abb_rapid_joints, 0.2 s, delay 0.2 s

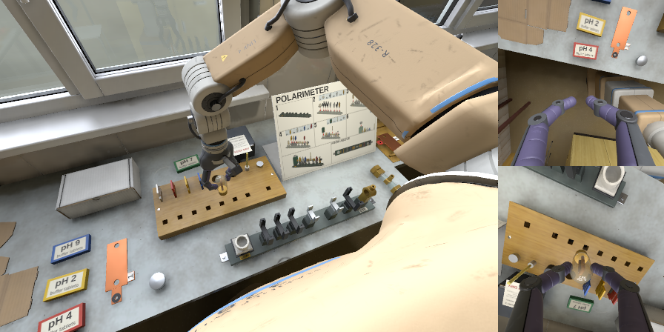R joints 104 14 -127 93 -56 11 73, 409 -181 144, 1 0 -100, -9 100 0, 26, tips 0 -21 146, 0 22 146. L joints 115 58 -107 137 -84 13 -102, 274 329 248, -2 0 -100, 0 -100 0, 14, tips 0 16 146, 0 -15 147. Torso joints 587. Base. Head -35 51. Camera 79 -43 650, 51 -36 -78, -58 -82 0
T_ROB_R: MoveAbsJ [104.3,13.9,-127.1,92.7,-55.8,11.3,72.8], vmax, fine, tool0;
T_ROB_R: g_MoveTo 26.4;
T_ROB_R: Set_thumb [0.0,-21.0,145.8];
T_ROB_R: Set_index [0.0,22.0,146.3];
T_ROB_L: MoveAbsJ [115.5,57.6,-106.5,137.2,-83.7,13.3,-101.8], vmax, fine, tool0;
T_ROB_L: g_MoveTo 14.1;
T_ROB_L: Set_thumb [0.0,15.7,146.2];
T_ROB_L: Set_index [0.0,-15.0,146.5];
Set_torso [586.6];
Set_base [0.0,0.0,0.0];
Set_head [-35.3,51.2];

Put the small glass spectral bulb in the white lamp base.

T_ROB_R: MoveAbsJ [109.6,13.6,-128.0,111.0,-52.6,6.5,38.1], vmax, fine, tool0;
T_ROB_R: g_MoveTo 11.4;
T_ROB_R: Set_thumb [0.0,-10.6,142.5];
T_ROB_R: Set_index [0.0,6.2,141.1];
T_ROB_L: MoveAbsJ [115.5,57.6,-106.6,137.1,-83.7,13.2,-101.8], vmax, fine, tool0;
T_ROB_L: g_MoveTo 14.6;
T_ROB_L: Set_thumb [0.0,15.9,146.2];
T_ROB_L: Set_index [0.0,-15.4,146.6];
Set_base [0.0,-0.1,0.0];
